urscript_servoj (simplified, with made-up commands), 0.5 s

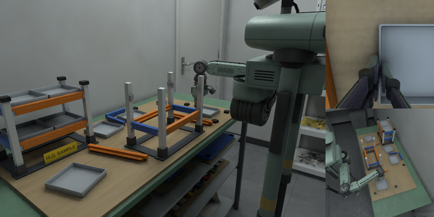R joints 96 97 -82 112 99 -94 18, 576 -286 38, 0 0 -100, -1 -100 0, 3. Torso joints 614. Base. Camera 1 809 461, 57 -76 -31, -80 -60 -1
servoj([1.6757, 1.6957, -1.4378, 1.9615, 1.7360, -1.6453, 0.3062])
rq_move(250)
set_torso([0.614])
set_base([0.000, 0.000, 0.0000])

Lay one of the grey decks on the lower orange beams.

servoj([1.6512, 1.7252, -1.3867, 1.9281, 1.7825, -1.6864, 0.3103])
rq_move(254)
